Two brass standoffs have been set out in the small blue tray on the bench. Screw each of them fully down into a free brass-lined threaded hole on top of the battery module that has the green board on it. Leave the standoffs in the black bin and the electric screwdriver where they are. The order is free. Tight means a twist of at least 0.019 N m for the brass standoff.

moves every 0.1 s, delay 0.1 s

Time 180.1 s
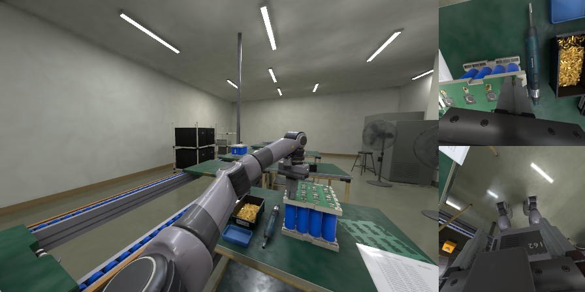C506 R567516254500600500529500404094e541485191 L569562385499600501434499575004e511535353

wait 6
L500499500500500500510
L500499500500500500508
hold
hold
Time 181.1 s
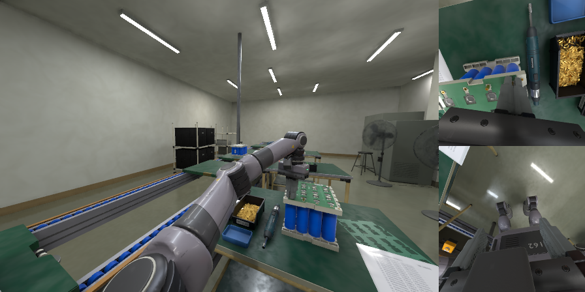C506 R567516254500600500529500404094e541485191 L569562385499600501434499576004e511535353

L500499500
hold
L500500500500488500500
L500500500500466500500
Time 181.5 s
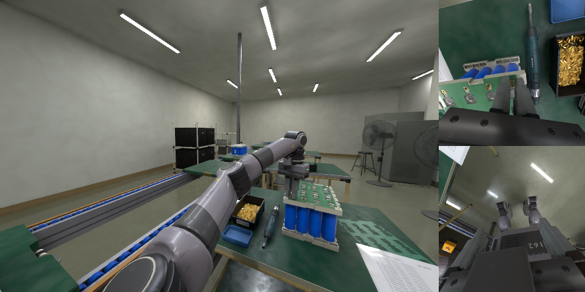C506 R567516254500600500529500404094e541485191 L569562385499600501433499574012e511534353

L500500500501451500500
L500500500501447500500
L500500500501446500500e499497499
L500501500500446500500
